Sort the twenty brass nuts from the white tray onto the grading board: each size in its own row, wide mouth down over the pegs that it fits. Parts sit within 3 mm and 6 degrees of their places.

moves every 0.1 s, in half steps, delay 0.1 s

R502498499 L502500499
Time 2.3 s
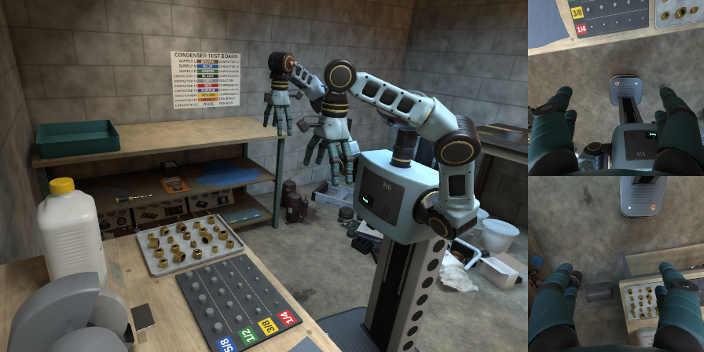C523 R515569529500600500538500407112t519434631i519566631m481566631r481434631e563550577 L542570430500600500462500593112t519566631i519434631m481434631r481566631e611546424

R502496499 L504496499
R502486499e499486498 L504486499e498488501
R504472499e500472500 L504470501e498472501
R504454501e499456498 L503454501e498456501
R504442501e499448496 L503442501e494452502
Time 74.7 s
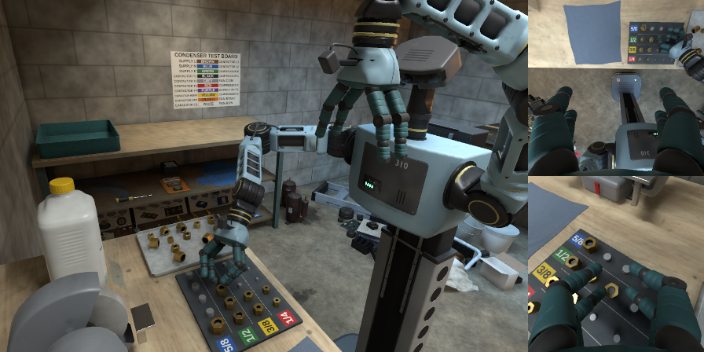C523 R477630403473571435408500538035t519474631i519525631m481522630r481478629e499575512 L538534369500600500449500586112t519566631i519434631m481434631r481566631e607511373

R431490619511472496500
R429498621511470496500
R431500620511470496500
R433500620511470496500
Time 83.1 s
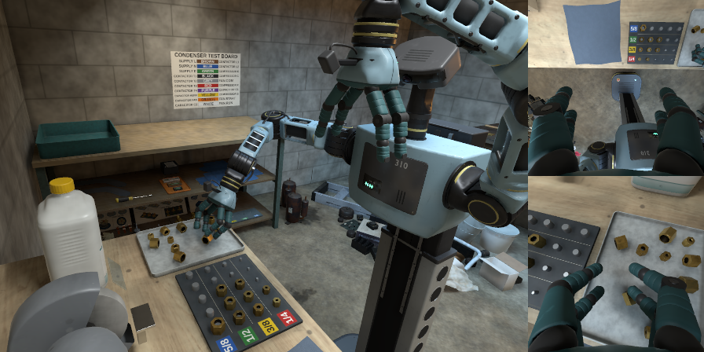C523 R461628454457579455428501570034t519475631i519525631m481525631r481475631e517571549 L538533370500600500448500586112t519566631i519434631m481434631r481566631e607511373

R439500612499520503500
R444504602499518503500
R460520573499514503500
R479532540
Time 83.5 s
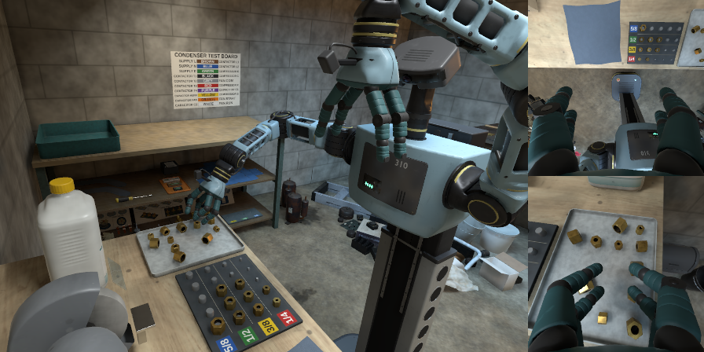C523 R451629471452578459436501577034t519475631i519525631m481525631r481475631e523572555 L538533370500600500448500586112t519566631i519434631m481434631r481566631e607511373

R494528514
hold
R502502499
hold
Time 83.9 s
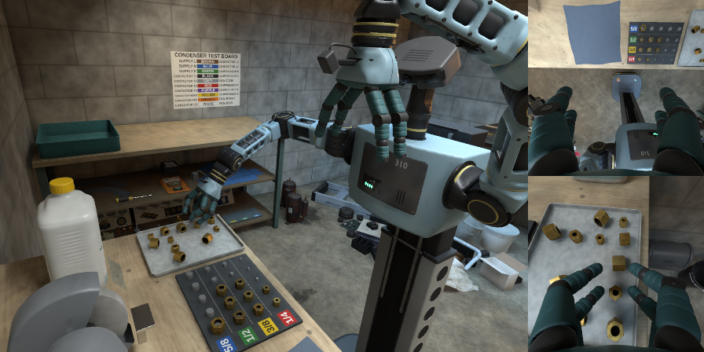C523 R448633477450577460438500579034t519475631i519525631m481525631r481475631e524573555 L538534369500600500448500586112t519566631i519434631m481434631r481566631e607512373

hold
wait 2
R503498497
hold
hold
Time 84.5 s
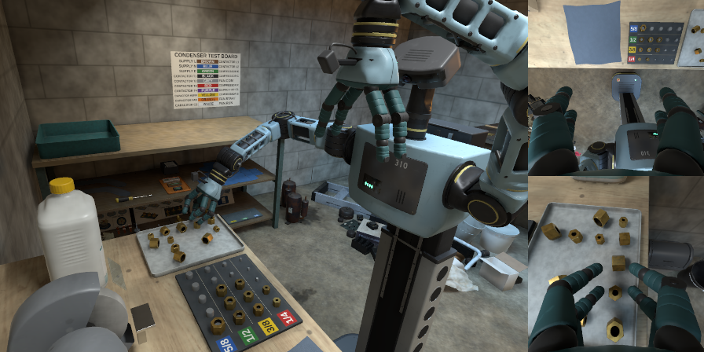C523 R448633477450577460438500579034t519475631i519525631m481525631r481475631e524573555 L538533370500600500449500586112t519566631i519434631m481434631r481566631e607511373

hold
R504516499t500505500i500495500m500495500r500505500
R504530499
R504530499t500505500i500495500m500495500r500505500
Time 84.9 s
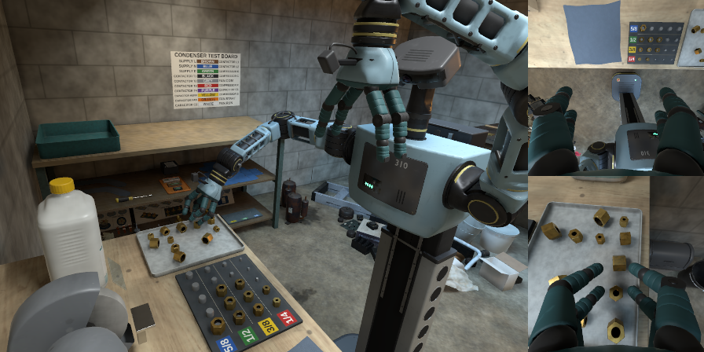C523 R448635476450577460438500579030t519477631i519523631m481523631r481477631e524573555 L538533370500600500449500586112t519566631i519434631m481434631r481566631e607511373

R504516499t500505500i500495500m500495500r500505500
Rt500504499i500495499m500495499r500505499
Rt500512496i500483494m500483494r500517494
Rt500518492i500473487m500472487r500527487
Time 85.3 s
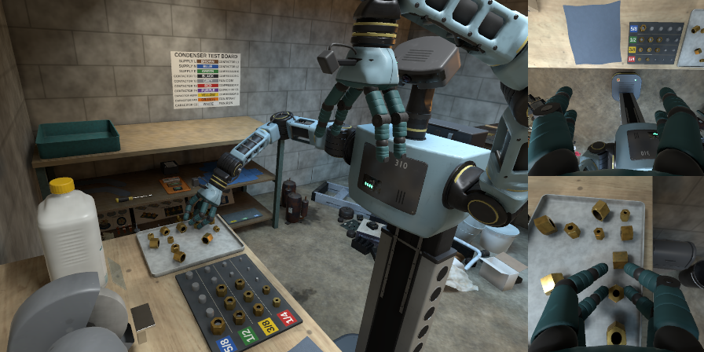C523 R448638476450577460438500579015t519484630i519515630m481517631r481483631e523573555 L538533370500600500449500586112t519566631i519434631m481434631r481566631e607511373

R502492499i500477489m500474488
R504470499t500493503i500509504m500500501r500500501
R508446491
R525442461500494500500t500491504i500513505
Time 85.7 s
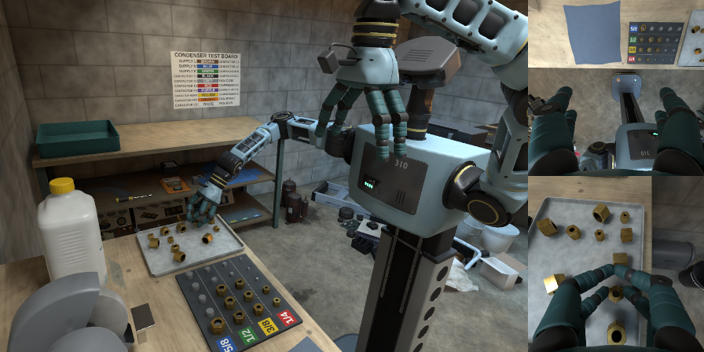C523 R449634476450577460438500579006t519488629i519509629m481518631r481482631e524573555 L538533370500600500448500586112t519566631i519434631m481434631r481566631e607511373

R544452427500486500500i500507503m500499500
R560472399500480500500i500503501r500502500
R566488389500478500500e456492461
R568496384500478500500m500498499r500503499e451490452
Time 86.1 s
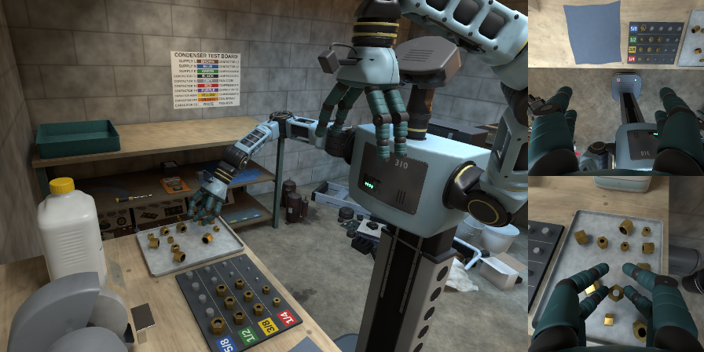C523 R457628461454577456431500572017t519483631i519516631m481518632r481482632e519572551 L538533369500600500449500586112t519566631i519434631m481434631r481566631e607511373

R569498386498478501500m500497499e449490445
R571498387498478501500e447494439
R571498387498476501500r500503499e451494432
R571498385500476500500e451494423
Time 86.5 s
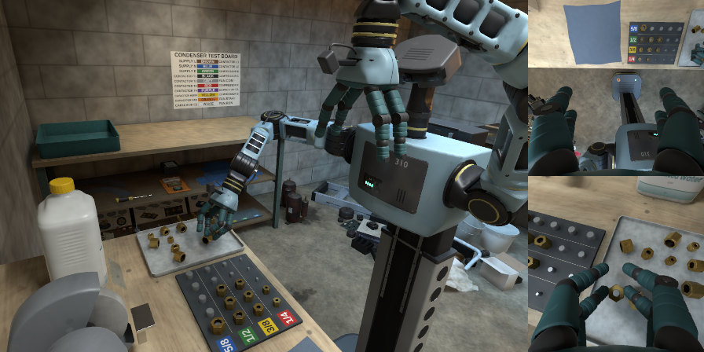C523 R469628441460577450422500563017t519483631i519516631m481518632r481482632e511570541 L538533369500600500448500586112t519566631i519434631m481434631r481566631e608511373

R569498386500476500500m500496499r500504499e452494415
R567502393500478500500e457496417
R562506403500480500500
R550518425498486501500
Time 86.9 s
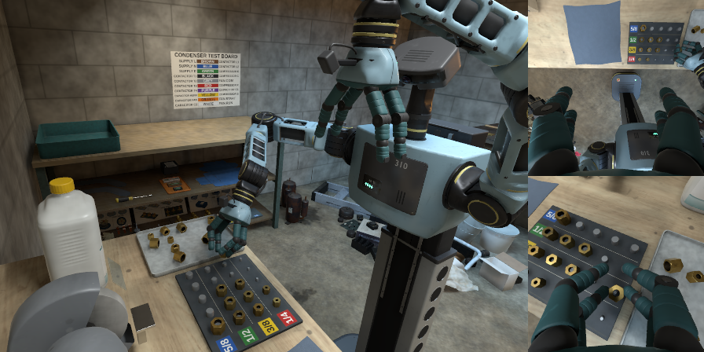C523 R480629422467577446414500552017t519483631i519516631m481518632r481483632e503570527 L538533369500600500449500586112t519566631i519434631m481434631r481566631e607511373

R532526450498490501500m500495498r500504498
R517522476
hold
Rr500505498
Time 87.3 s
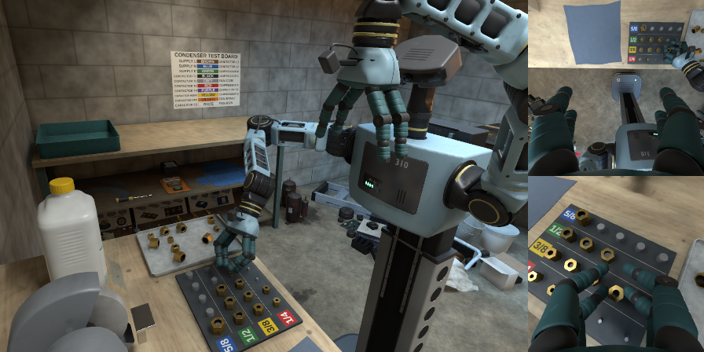C523 R484632415469577444412500548017t519483631i519516631m481517631r481482631e501571521 L538534369500600500449500586112t519566631i519434631m481434631r481566631e608511373

hold
Rm500495499
hold
Rr500506499
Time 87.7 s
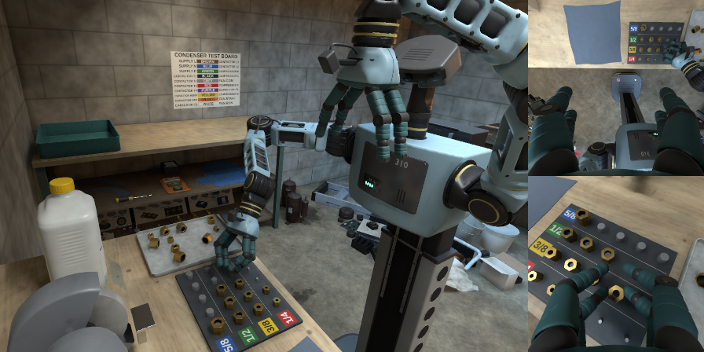C523 R484633415469577444412500548017t519483631i519516631m481517631r481483631e501572521 L538533369500600500448500586112t519566631i519434631m481434631r481566631e608511373

R503500501m500494498
hold
hold
R501498502
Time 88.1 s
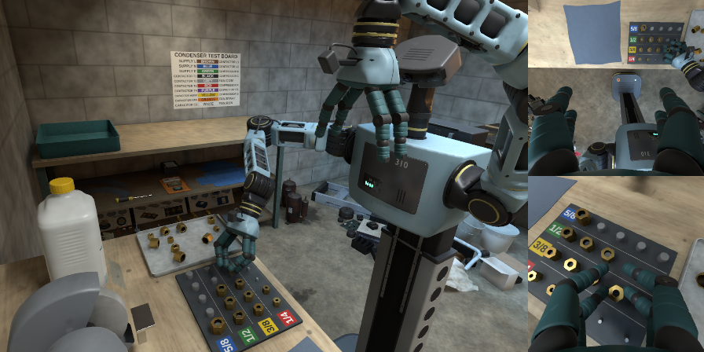C523 R484633416469577444412500548017t519483631i519516631m481517631r481483631e501572521 L538533369500600500448500586112t519566631i519434631m481434631r481566631e608511373

Rm500494498
hold
Rr500507498
R502500499
R501502497
R501506497500498500500m500493498
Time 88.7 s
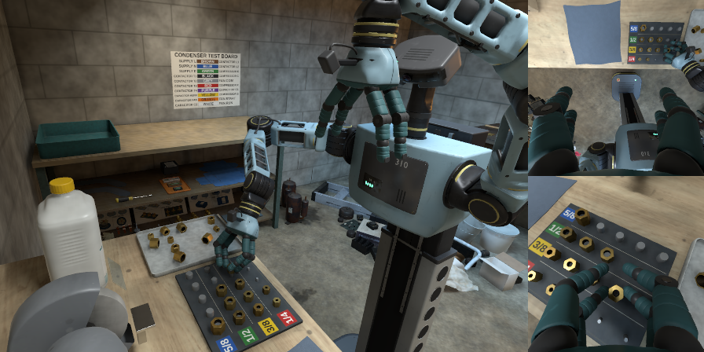C523 R484633416469577444412500548017t519483631i519516631m481517631r481483631e501572521 L538533369500600500449500586112t519566631i519434631m481434631r481566631e608511373

R501508497
R502512499r500507497
R503512501
R503514501
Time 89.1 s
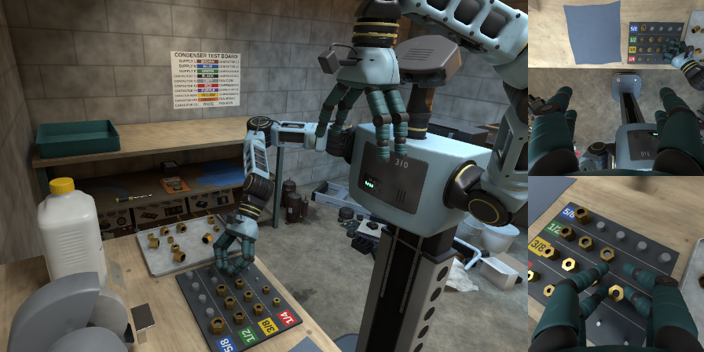C523 R484635415470577443412500547017t519483631i519516631m481517631r481483631e501573520 L538533369500600500449500586112t519566631i519434631m481434631r481566631e608511373

R503512501r500508498
Rr500508498
hold
hold
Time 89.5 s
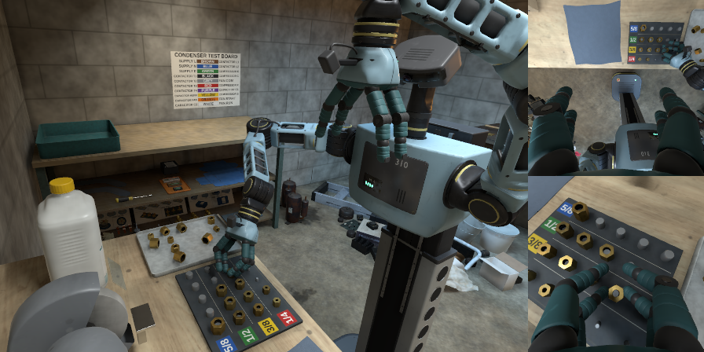C523 R484636415470577443412500547017t519483631i519516631m481517631r481483631e501573520 L538533369500600500448500586112t519566631i519434631m481434631r481566631e608511373

hold
Rt500491500i500510500m500503498r500498498
R503494501m500505498r500496498
R501474502500502500500m500506498r500495498
R499452509500506500500m500506500r500494500
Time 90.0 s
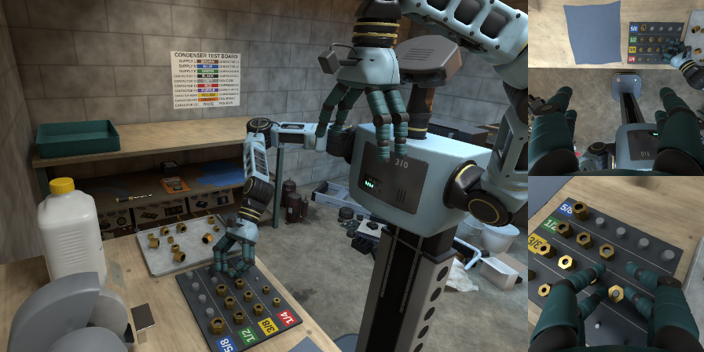C523 R484636415470577443412500547031t519476631i519524631m481520630r481481630e501573520 L538534369500600500449500586112t519566631i519434631m481434631r481566631e608511373

R488450535500520500500m500505501r500494501
R479462565500538500500
R470478589500550500500e517494553
R465490601500558500500e521498554
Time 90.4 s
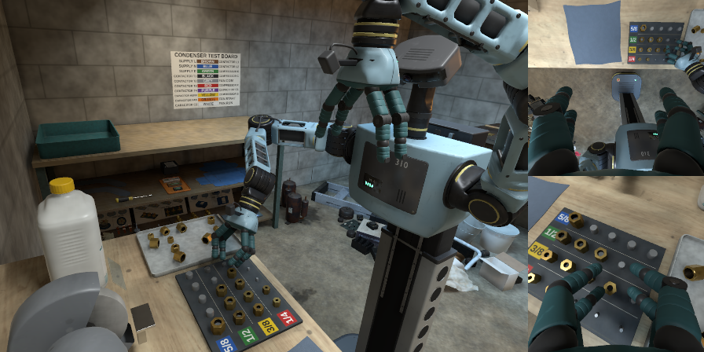C523 R481629422462577448419500559036t519474631i519526631m481525630r481475630e503571527 L538534369500600500449500586112t519566631i519434631m481434631r481566631e608511373

R464496604500560500500m500501501e522500550
R464500604502560499500e523502545
R464500604503560501500e522502541
R464500604503560501500e522502537
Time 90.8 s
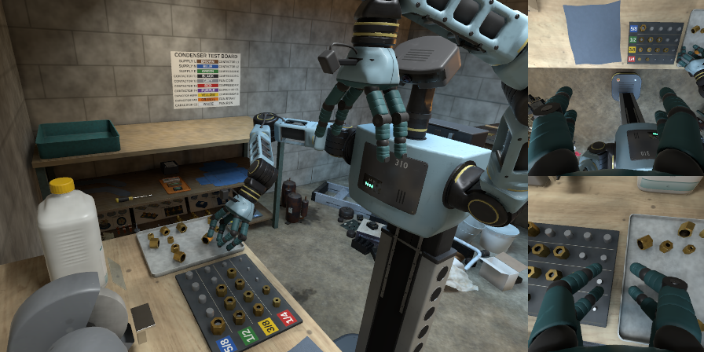C523 R474628441447577464444501583036t519474631i519526631m481526631r481474631e508571536 L538533369500600500448500586112t519566631i519434631m481434631r481566631e607511373

R464500606503562501500e521502533
R464500606502562499500
R464500606502562499500
R466500605502560499500
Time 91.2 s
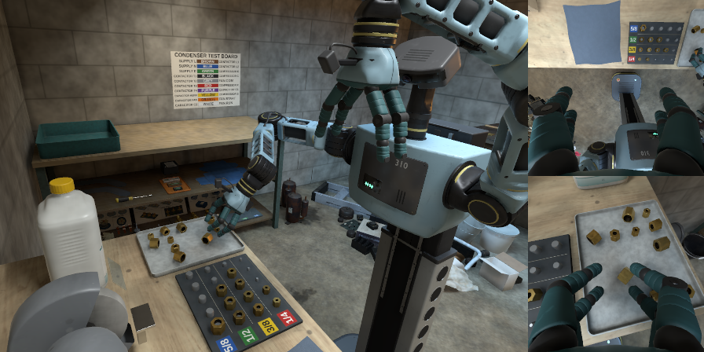C523 R467628459438577485477501597036t519474631i519526631m481526631r481474631e512571543 L538533369500600500449500586112t519566631i519434631m481434631r481566631e607511373

R466500605503560501500
R467500603503560501500
R471506593501554502500
R474514577501546502500
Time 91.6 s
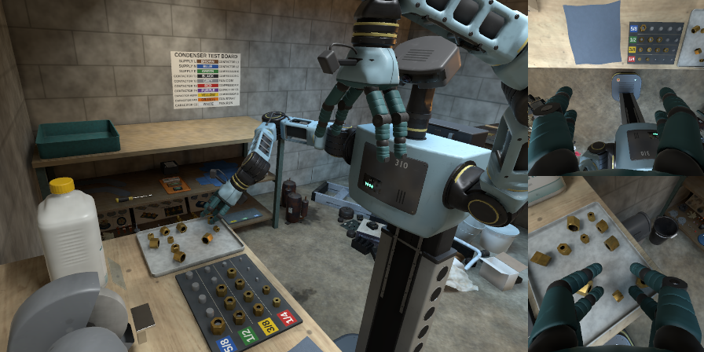C523 R461628478437577508512500599036t519474631i519526631m481526631r481474631e515572547 L538533369500600500448500586112t519566631i519434631m481434631r481566631e607511373

R483522554503532501500
R493524530502518499500
R500518513502508499500
hold
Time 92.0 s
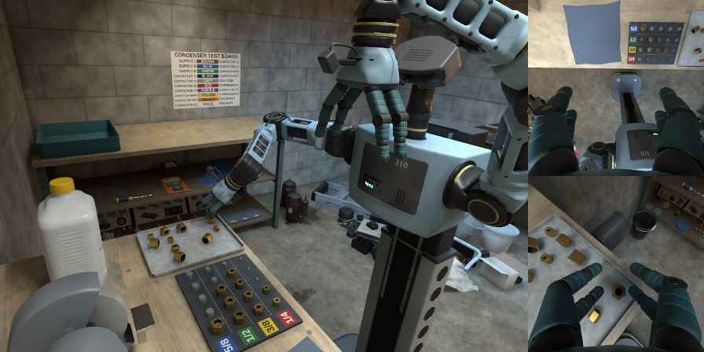C523 R458632487439577519530500595036t519474631i519526631m481526631r481474631e515573547 L538533370500600500448500586112t519566631i519434631m481434631r481566631e607511373

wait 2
R502498499
hold
R501498497
hold
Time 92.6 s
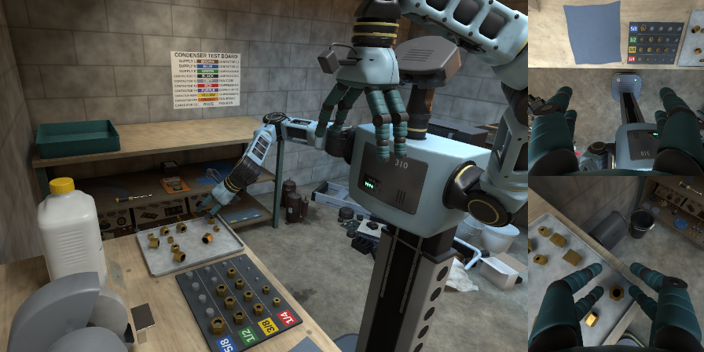C523 R458633487439577520530500595036t519474631i519526631m481526631r481474631e515573547 L538533369500600500449500586112t519566631i519434631m481434631r481566631e607511373

hold
hold
R504516499t500505500i500495500m500494500r500504501
R504532501
R504532501t500505500i500495500
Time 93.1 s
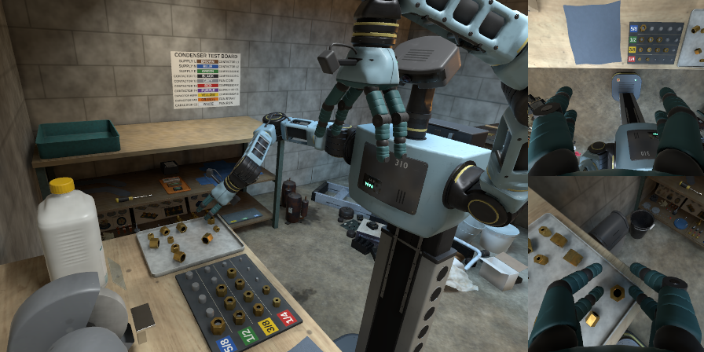C523 R458634487439577520531500595032t519476631i519525631m481524631r481475631e515573547 L538533369500600500449500586112t519566631i519434631m481434631r481566631e607511373

Rt500505500i500495500m500495500r500505500
Rt500503499i500496499m500495499r500505499
Rt500510496i500485494m500484494r500516494
Rt500517493i500474489m500474488r500526489
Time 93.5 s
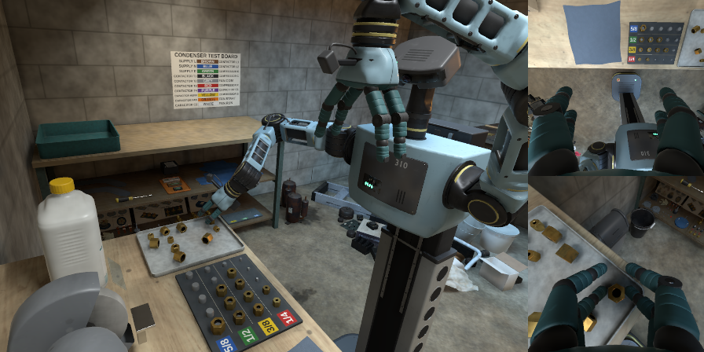C523 R458638487439577520530500595021t519482631i519519631m481519631r481480631e515574546 L538533370500600500449500586112t519566631i519434631m481434631r481566631e607511373

R504494499i500477490r500525489
R503472495500498500500t500508497i500488495m500478491r500521491
R505448488500494500500t500490504i500514506m500501501r500500501
R509442462500482500500
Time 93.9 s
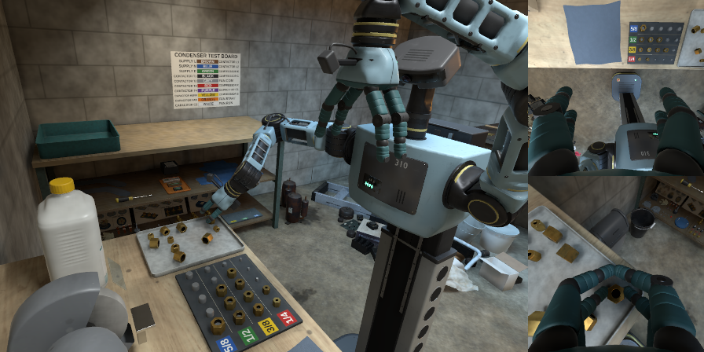C523 R458635487439577519530500595000t519492627i519504625m481517630r481482630e515573547 L538533369500600500448500586112t519566631i519434631m481434631r481566631e607511373

R513450435500468500500e488486489
R517472415500456500500e481490479
R517486409498452501500t500499501i500502501r500502500e479490475
R519496408498452501500m500498500r500503500
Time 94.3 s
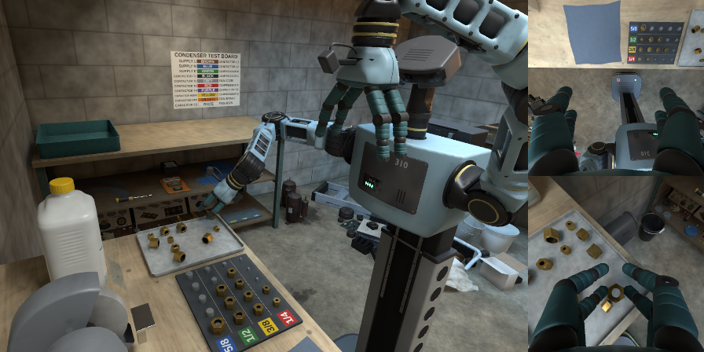C523 R460628476437577508511499599018t519483631i519517631m481519632r481481632e513571544 L538533369500600500448500586112t519566631i519434631m481434631r481566631e607511373

R519498408498452501500
R521498407500452500500r500503499
R521498407500450500500m500497499r500503499
R521498407498450501500
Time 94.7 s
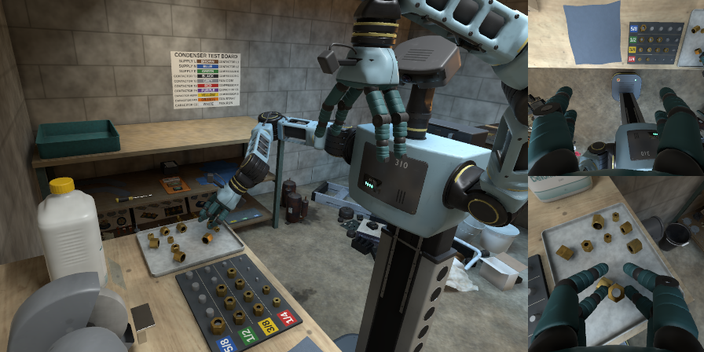C523 R463628459437577489483499599018t519483631i519517631m481519632r481481632e509571539 L538533369500600500449500586112t519566631i519434631m481434631r481566631e607511373

R519498408498450501500m500496499r500503499
R519498408498452501500m500496499
R521498407498452501500r500504499e477496459
R522500409498452501500m500496498r500504498e482490455
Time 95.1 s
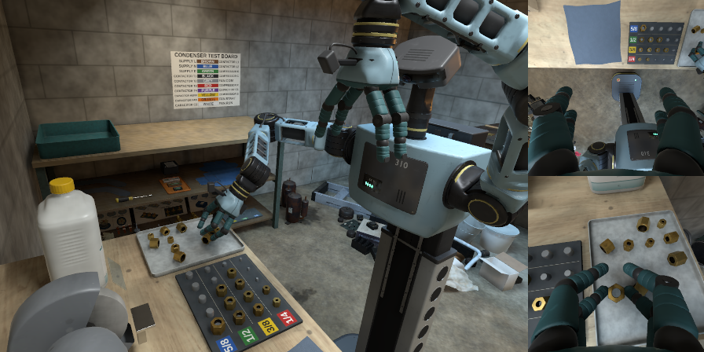C523 R466628443443577472455500589018t519483631i519517631m481519632r481481632e505571532 L538533369500600500449500586112t519566631i519434631m481434631r481566631e607511373

R522500409498450501500e482492455
R522498409498450501500m500495498
R522498409500450500500
R520498410497452499500r500505499
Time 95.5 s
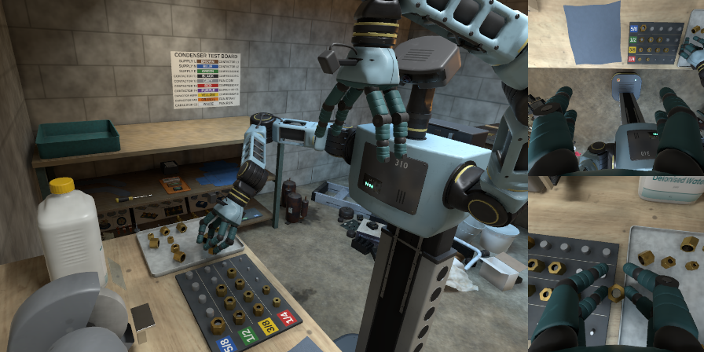C523 R470628426453577456431500573018t519483631i519517631m481518631r481482631e502570524 L538533369500600500448500586112t519566631i519434631m481434631r481566631e607512373

R520504412497454499500
R517516428498462501500
R514528445498470501500m500495499
R507524470m500494499r500505498
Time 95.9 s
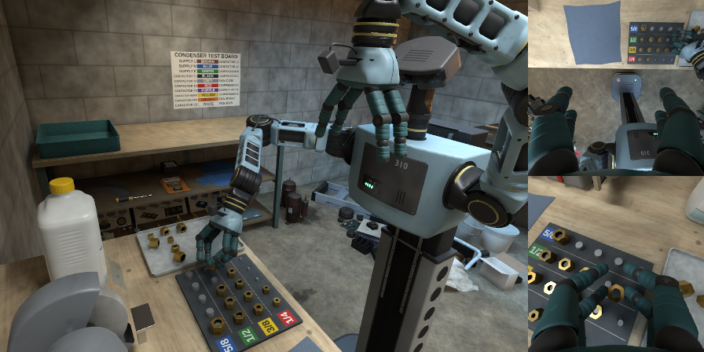C523 R472629413465577447416500555018t519483631i519517631m481518631r481482631e500570517 L538533369500600500449500586112t519566631i519434631m481434631r481566631e607511373

R505514488
Rr500506498
Rm500494498
hold
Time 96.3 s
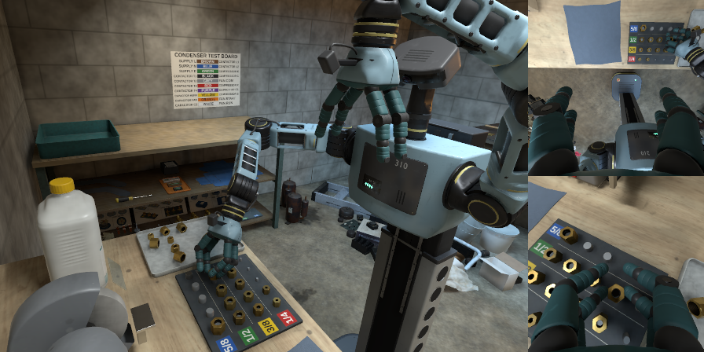C523 R473632409469577444412500548018t519483631i519517631m481518632r481482631e499572514 L538533369500600500449500586112t519566631i519434631m481434631r481566631e607511373

hold
Rm500494498
hold
Rr500507498
hold
Rm500493498
R503498501
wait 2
R503500501t500498500i500502500m500495498r500506498
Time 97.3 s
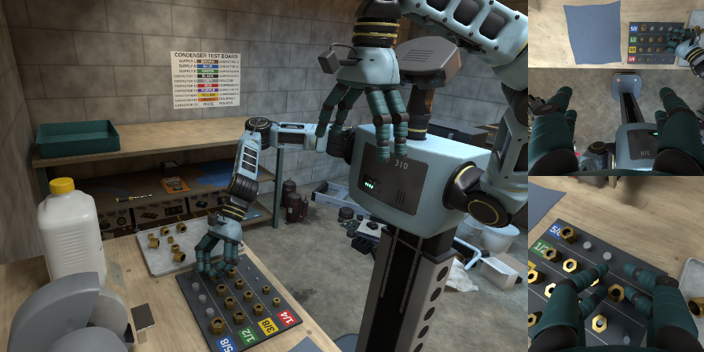C523 R473632409469577444412500548018t519483631i519517631m481518631r481482631e499572514 L538533369500600500449500586112t519566631i519434631m481434631r481566631e607511373

R502502499
R504506499
R504510499r500505498
R504512499m500495498
R502512499
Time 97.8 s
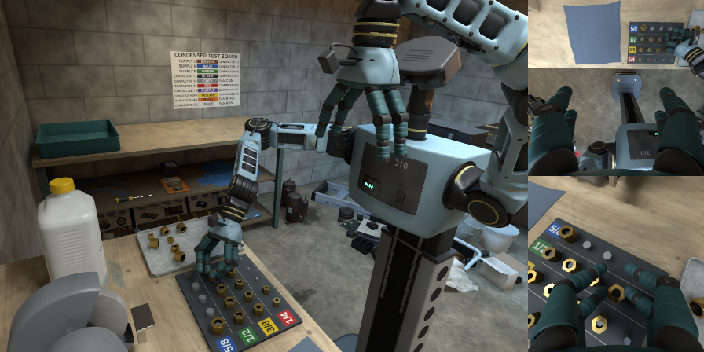C523 R473633409469577444412500548022t519481631i519519631m481518631r481482631e499572514 L538533369500600500449500586112t519566631i519434631m481434631r481566631e607511373

R503512501
R503512501
R503510501
Rm500496498r500504499
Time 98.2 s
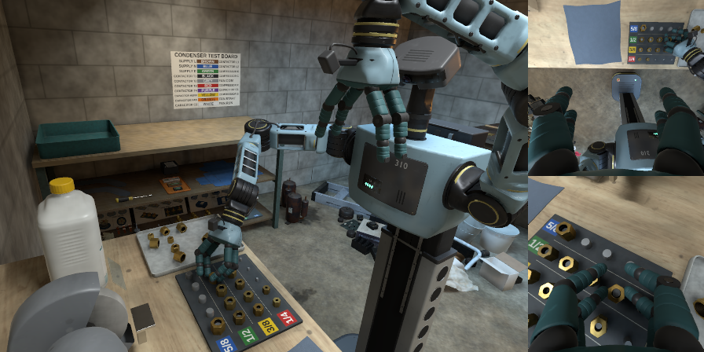C523 R473636409469577444412501548022t519481631i519519631m481518631r481482631e499573513 L538533369500600500449500586112t519566631i519434631m481434631r481566631e607511373

hold
hold
R502498499t500494500i500506500m500502499r500497499
R502492499m500504500r500496500
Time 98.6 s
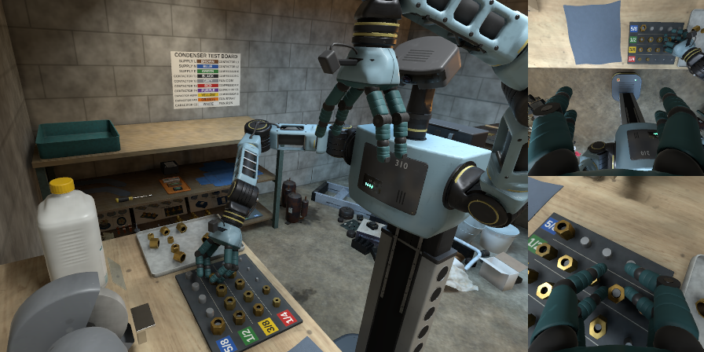C523 R473636409469577444412500548022t519481631i519519631m481519630r481482631e499574513 L538533369500600500449500586112t519566631i519434631m481434631r481566631e607511373

R503472501m500505500r500495500
R498452507500498500500m500504501r500495501
R472452532498488501500m500504501
R442466562497478503500e514482558 Le496500499
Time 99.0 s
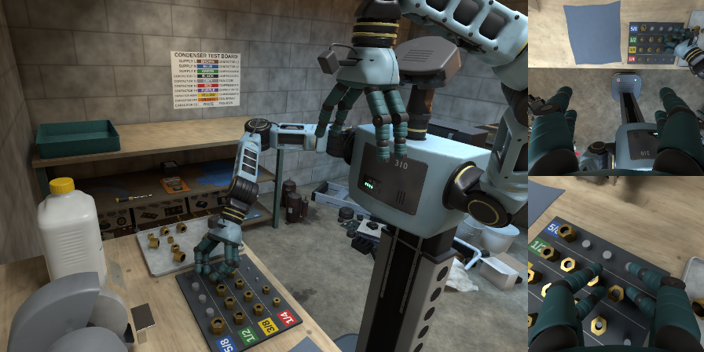C523 R473631409470577443412500548034t519475631i519525631m481523630r481477631e500571516 L538534369500600500449500586112t519566631i519434631m481434631r481566631e607511373

R416482587492470502500
R407492597490468503500
R404496600490466503500
R404498600490466503500
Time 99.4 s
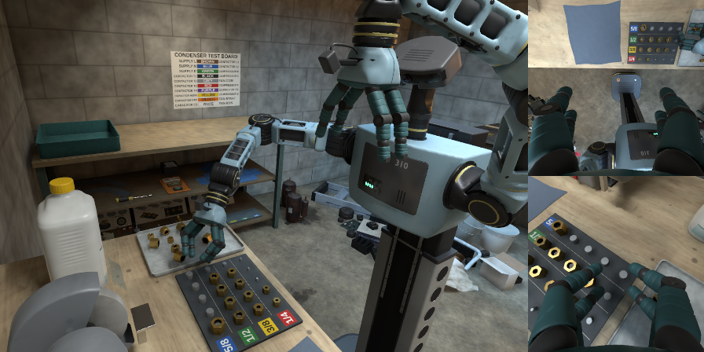C523 R459628424479574436405501532034t519475631i519525631m481525631r481475631e503572528 L538533369500600500448500586112t519566631i519434631m481434631r481566631e607511373

R410502594490466503500
R420506584490470503500
R445520559494478502500
R470532532497488503500
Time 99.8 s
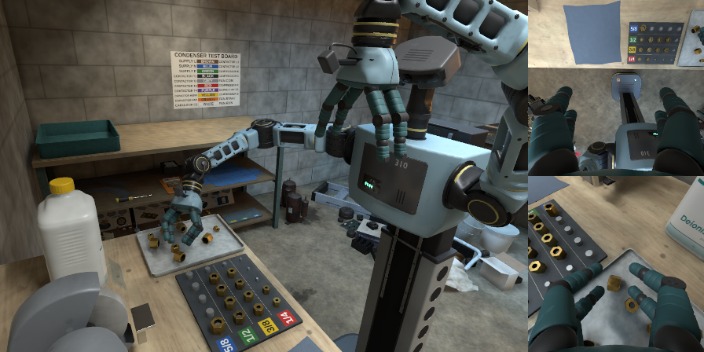C523 R443629440491570429401501514034t519475631i519525631m481525631r481475631e504577529 L538533369500600500448500586112t519566631i519434631m481434631r481566631e607511373

R491528511
hold
hold
hold
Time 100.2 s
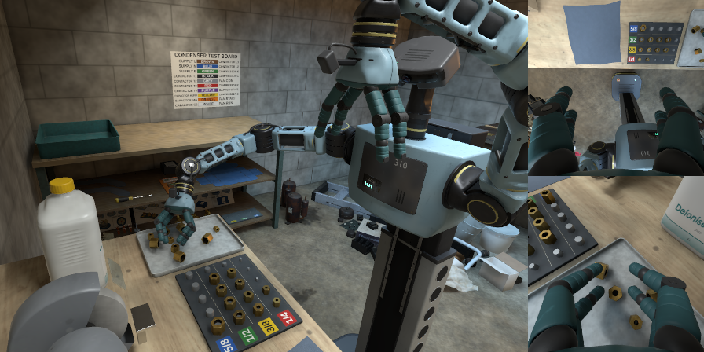C523 R441633442493569428401500510034t519475631i519525631m481525631r481475631e504579528 L538533369500600500449500586112t519566631i519434631m481434631r481566631e607511373

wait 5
R504496499
hold
R504498499
hold
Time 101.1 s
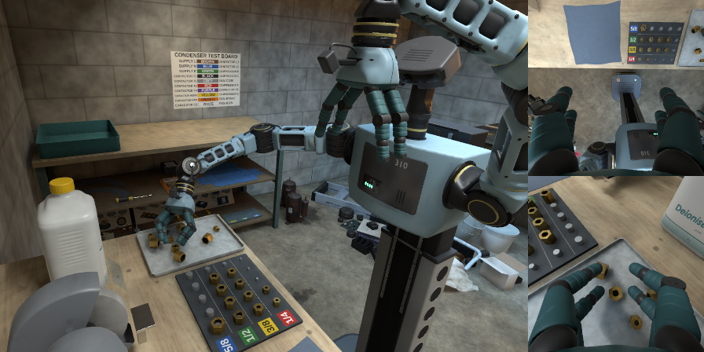C523 R441633442493569428401500510034t519475631i519525631m481525631r481475631e504579528 L538533369500600500448500586112t519566631i519434631m481434631r481566631e607511373

hold
R504516499500502500500t500506500i500494500m500495500r500505500
R504530499500504500500
R504530499t500506500r500505500
Rt500505500i500495500m500495500r500505500
Rt500501500i500499500m500498500r500502500
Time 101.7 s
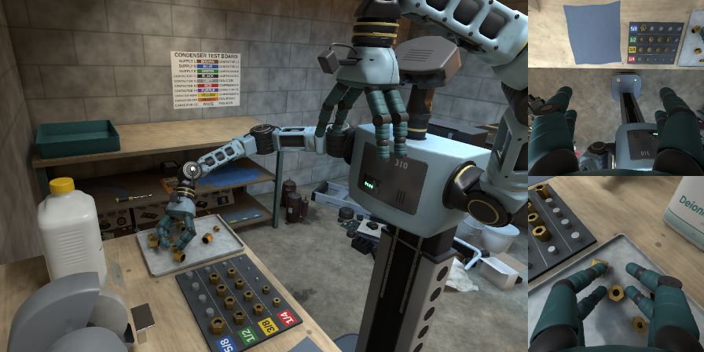C523 R441637442492569428401500512023t519481631i519520631m481521631r481480631e504581528 L538533369500600500449500586112t519566631i519434631m481434631r481566631e607511373

Rt500506498i500491497m500492498r500509497
Rt500511495i500483493m500484494r500517493
R504494501t500513495i500480492m500481493r500520492
R504472499t500508497i500487495m500484494r500516494
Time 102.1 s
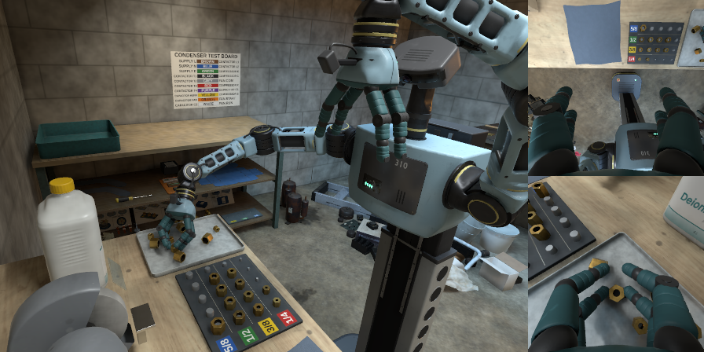C523 R441638442492569429401500512004t519489628i519509628m481517630r481484630e504581528 L538533369500600500449500586112t519566631i519434631m481434631r481566631e607511373

R511448496500504500500t500492504i500511505m500499501r500500501
R545440482502514499500i500512505r500499501
R583452465502528499500e520456548
R616472451500538500500
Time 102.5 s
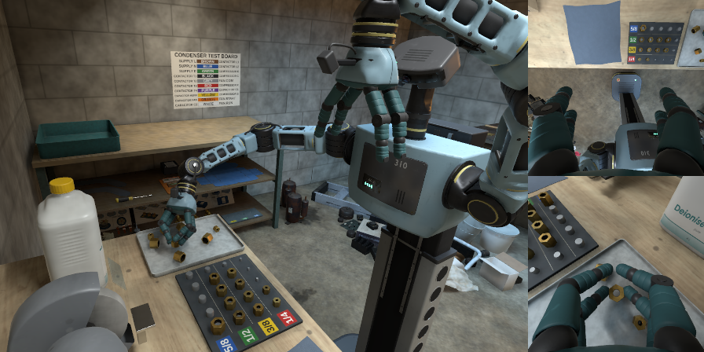C523 R445630441488570430401500517011t519485631i519513630m481518632r481482631e506576533 L538534370500600500449500586112t519566631i519434631m481434631r481566631e607511373

R632486446500542500500t500499500m500497500r500502500
R635496443497542499500
R631500444497540499500m500497499
R607514454496534499500r500503499 L502500499
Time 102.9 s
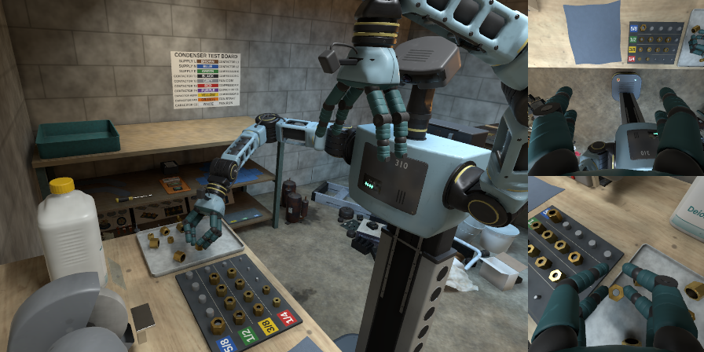C523 R466628432471571435409500540016t519483631i519516631m481518632r481482632e508572537 L538533370500600500448500586112t519566631i519434631m481434631r481566631e607512373

R575524466496526501500
R542524480498516501500m500497499r500504499
hold
Rr500504499
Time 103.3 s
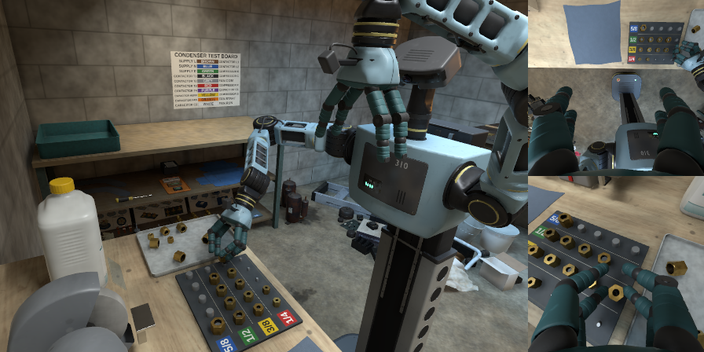C523 R478632426461569439416500554017t519483631i519516631m481517632r481482632e506575533 L538533369500600500449500586112t519566631i519434631m481434631r481566631e607511373

Rm500496498
Rr500505498
hold
hold
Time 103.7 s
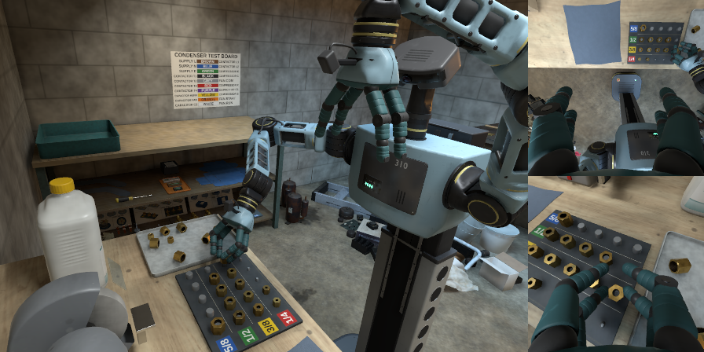C523 R478632426461570439416500554017t519483631i519516631m481517631r481482632e506575533 L538533370500600500449500586112t519566631i519434631m481434631r481566631e607511373

Rr500505498
R501500502
Rm500495499
hold
